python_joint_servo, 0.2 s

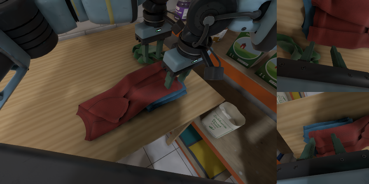R joints 147 25 -106 107 -73 76 -140, 473 -66 941, 7 4 -100, -61 79 -1, 45. L joints 130 7 -91 65 101 -94 -85, 586 15 939, -5 -4 -100, -61 80 0, 45. Torso joints 341. Base. Head 9 54. Camera 208 11 1232, 58 9 -81, 15 -99 0
right.servo_j([2.558, 0.429, -1.855, 1.870, -1.276, 1.321, -2.437])
right.gripper.move(0.045)
left.servo_j([2.268, 0.130, -1.580, 1.130, 1.757, -1.633, -1.484])
left.gripper.move(0.045)
torso.move(0.341)
base.move(0.000, 0.000, 0.000)
head.move(0.149, 0.949)

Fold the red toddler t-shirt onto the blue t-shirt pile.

right.servo_j([2.577, 0.380, -1.834, 1.916, -1.260, 1.311, -2.345])
left.servo_j([2.269, 0.240, -1.566, 1.276, 1.765, -1.644, -1.444])
